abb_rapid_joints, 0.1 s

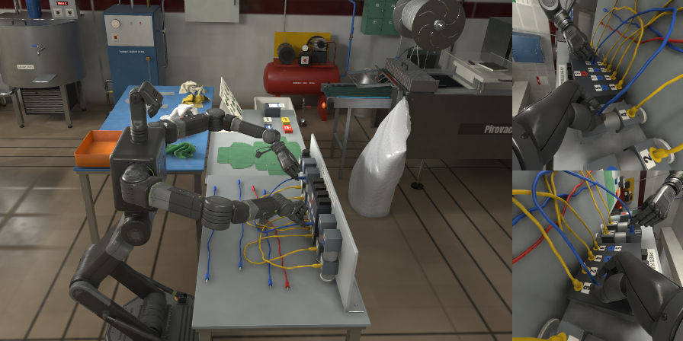R joints 91 31 -107 74 107 -21 -70, 656 -91 109, 65 -1 -76, 2 100 0, 0, tips 16 37 124, 16 56 126, 6 43 71, -10 41 62, -21 40 57. L joints 90 42 -93 74 113 -36 -84, 658 179 174, 65 0 -76, 0 100 0, 0, tips 16 -36 124, 16 -55 126, 6 -43 71, -10 -41 62, -21 -39 57. Torso joints 304. Base. Camera 358 -1601 1181, 5 88 -48, 100 -5 3
T_ROB_R: MoveAbsJ [91.0,31.0,-106.7,73.9,106.9,-21.3,-70.3], vmax, fine, tool0;
T_ROB_R: g_MoveTo 0.0;
T_ROB_R: Set_thumb [16.3,36.8,124.1];
T_ROB_R: Set_index [16.4,56.1,125.6];
T_ROB_R: Set_middle [6.3,43.3,70.8];
T_ROB_R: Set_ring [-9.9,40.9,62.2];
T_ROB_R: Set_little [-21.4,39.5,56.6];
T_ROB_L: MoveAbsJ [90.2,42.1,-93.0,74.4,113.2,-36.5,-84.3], vmax, fine, tool0;
T_ROB_L: g_MoveTo 0.0;
T_ROB_L: Set_thumb [16.0,-36.3,124.4];
T_ROB_L: Set_index [16.2,-55.0,125.9];
T_ROB_L: Set_middle [6.4,-43.3,71.2];
T_ROB_L: Set_ring [-9.9,-41.3,62.4];
T_ROB_L: Set_little [-21.2,-39.4,56.9];
Set_torso [303.9];
Set_base [0.0,0.0,0.0];

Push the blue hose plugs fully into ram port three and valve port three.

T_ROB_R: MoveAbsJ [91.2,31.1,-106.9,74.2,106.6,-21.0,-69.9], vmax, fine, tool0;
T_ROB_R: g_MoveTo 13.7;
T_ROB_R: Set_thumb [14.3,25.8,124.1];
T_ROB_R: Set_index [14.4,68.1,124.6];
T_ROB_R: Set_middle [6.3,43.2,73.2];
T_ROB_R: Set_ring [-9.9,40.9,64.1];
T_ROB_R: Set_little [-21.2,38.8,58.0];
T_ROB_L: MoveAbsJ [90.3,42.2,-93.0,74.6,113.1,-36.3,-84.3], vmax, fine, tool0;
T_ROB_L: g_MoveTo 13.3;
T_ROB_L: Set_thumb [15.0,-26.3,124.4];
T_ROB_L: Set_index [15.2,-68.0,124.9];
T_ROB_L: Set_middle [6.3,-43.2,73.6];
T_ROB_L: Set_ring [-9.9,-41.3,64.4];
T_ROB_L: Set_little [-21.6,-38.7,59.1];
Set_base [-0.2,0.0,0.0];
